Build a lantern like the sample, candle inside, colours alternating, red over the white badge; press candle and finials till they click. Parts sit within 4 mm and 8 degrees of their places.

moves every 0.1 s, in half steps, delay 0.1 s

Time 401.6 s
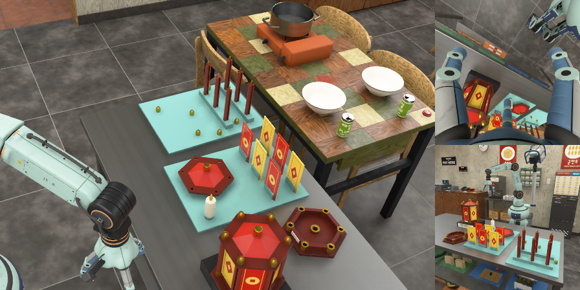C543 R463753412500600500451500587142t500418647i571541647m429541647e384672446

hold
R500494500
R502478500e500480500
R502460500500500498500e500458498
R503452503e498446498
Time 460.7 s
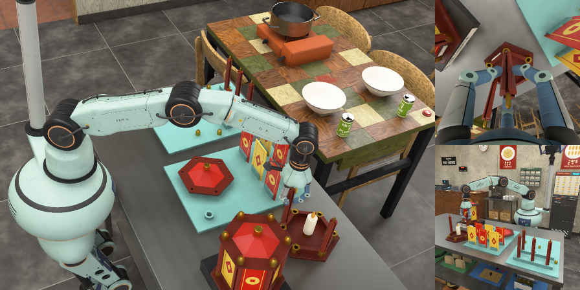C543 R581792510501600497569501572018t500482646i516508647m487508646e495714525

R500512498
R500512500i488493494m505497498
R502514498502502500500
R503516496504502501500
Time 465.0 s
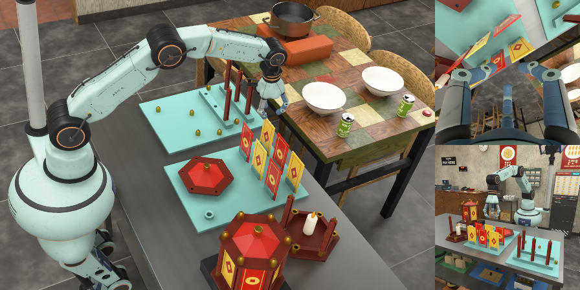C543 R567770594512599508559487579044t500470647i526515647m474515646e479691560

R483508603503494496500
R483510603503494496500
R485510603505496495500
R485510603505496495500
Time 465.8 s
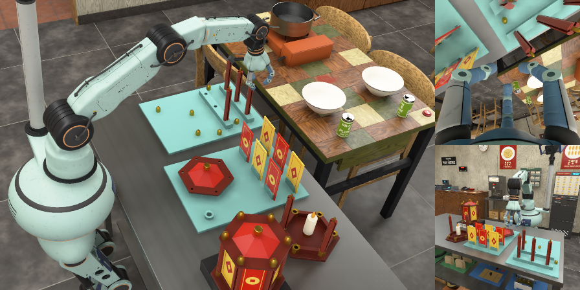C543 R560774639517598512553481583044t500470647i526515647m474515646e477703581

R490522567503498496500
R494524542
R499514518
hold
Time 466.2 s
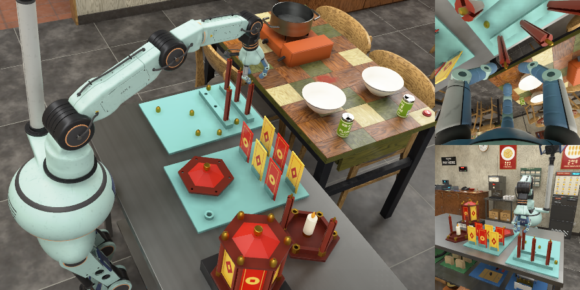C543 R557779652519597513551479583044t500470647i526515647m474515646e477714590

hold
hold
hold
R500520498t500505500i495498500m504497500
R498540498
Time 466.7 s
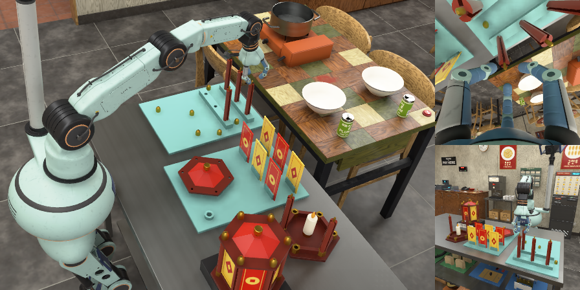C543 R557779652519597513551479583044t500470647i526515647m474515646e478714590

R498554498t500505500i495497500
R500558500t500505500i496497500m504498500
R500550500t500505500i496497500m504498500
R500534500t500505500i495497500m504498500
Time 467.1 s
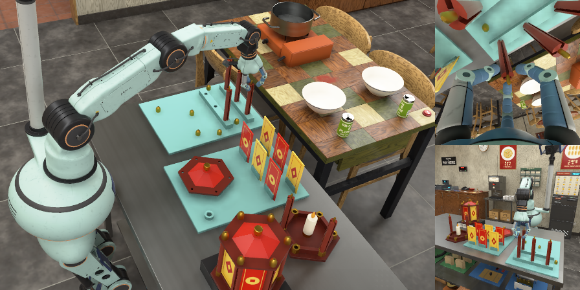C543 R557790652519597513551479583032t500477647i521512647m478512646e478716590

R500516498t500505500i495497500m504498500
Rt500505500i495497500m504498500
Rt500505500i495497500m504498500
Rt500502499i496498498m503498499
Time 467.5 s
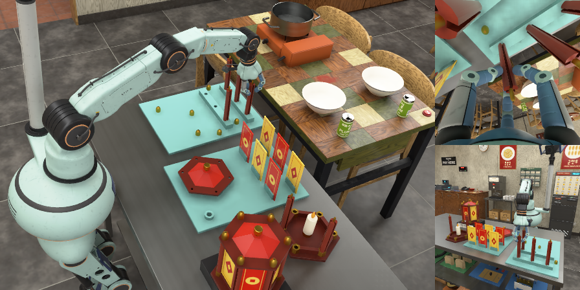C543 R557795652519597513551479583022t500482647i516509647m482510647e478717590

Rt500506497i491495495m508495496
Rt500510494i487492491m513492492
Rt500511494i486492492m514492492
Rt500510495m514493493
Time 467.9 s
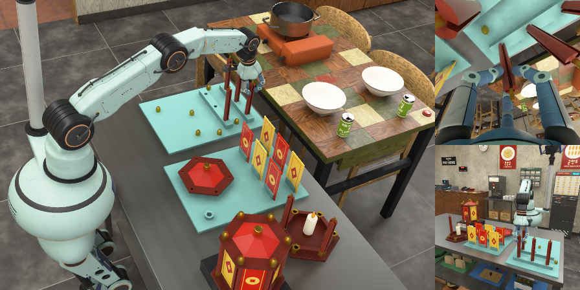C543 R557795652519597513551479583019t500484647i515508646m483509646e478717590

R500496502i487493493
R500480502
R500460500m513493493
R499434496
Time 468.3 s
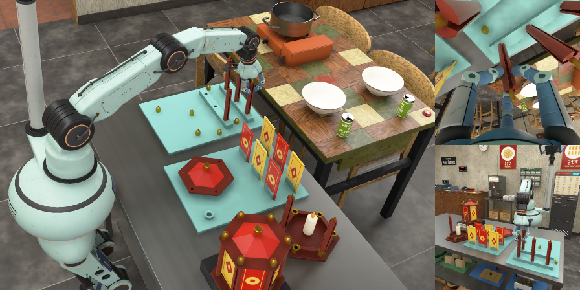C543 R557793652519597513551479583018t500484646i515508646m484509646e478717590

R498414487
R498416467500504500500
R496426442500508500500
R494442422500512502500
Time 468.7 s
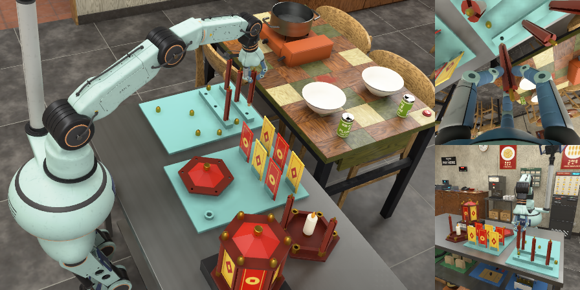C543 R557776649520597513552478582018t500484646i515508646m484509646e476708587

R497450408498514502500
R499454404498516500500
R501456405500518500500
R504456401500520500500
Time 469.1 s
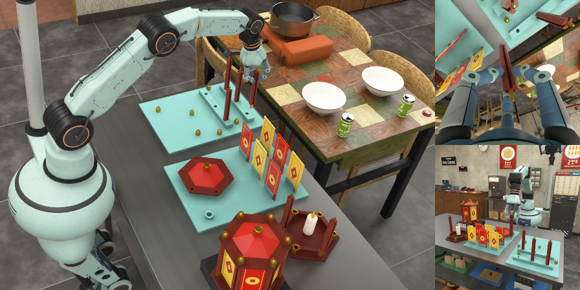C543 R557765630521597511560478577018t500484646i515508646m484509646e471691576

R508458404498522500500
R510460402498524502500
R512464403498524502500
R514472401498524500500
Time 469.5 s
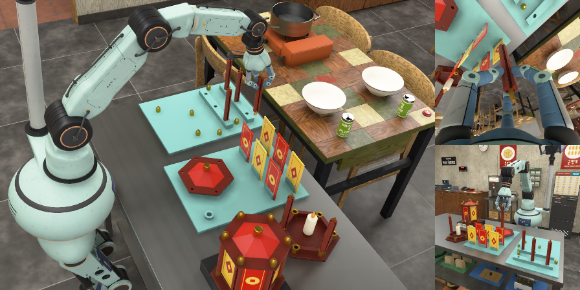C543 R558755608523597508572478565018t500484646i515508646m484509646e467681564

R517480399498526500500
R517486399500528500500
R519486396500528500500
R521486396498528500500
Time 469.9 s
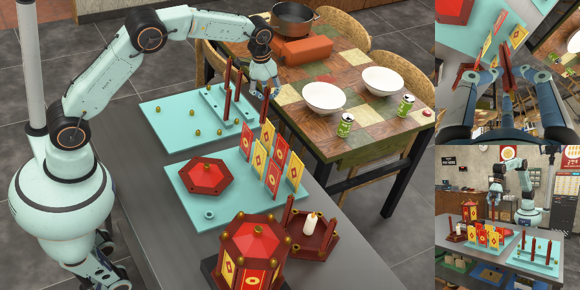C543 R562750585524597503584478550018t500484646i515508646m484509646e465676556

R523486398498528500500
R522488400498526500500
R523488396498528500500
R523486398498526500500
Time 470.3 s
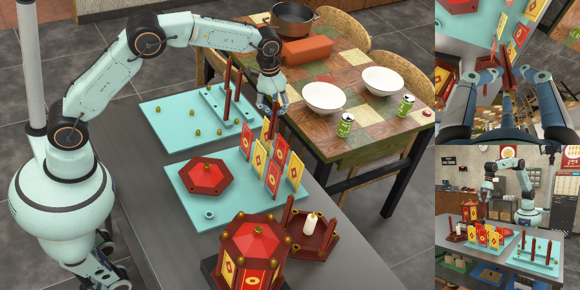C543 R567747562524597498592478531018t500484646i515508646m484509646e467676548

R523486396498526500500
R523486396498524500500
R523488398498522500500
R523488398498522500500
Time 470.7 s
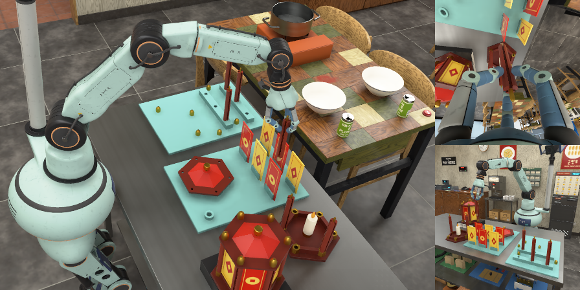C543 R572744539523597492597478513018t500484646i515508646m484509646e471678541

R521488396498520500500
R519488400498518500500
R515488405498516498500
R511490429498510498500
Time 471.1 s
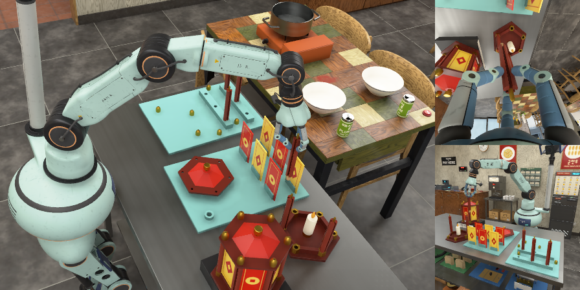C543 R577741516521597488598478498018t500484646i515508646m484509646e477684532

R509492453500506500500
R504496476i486494493
hold
R500500500498500500500
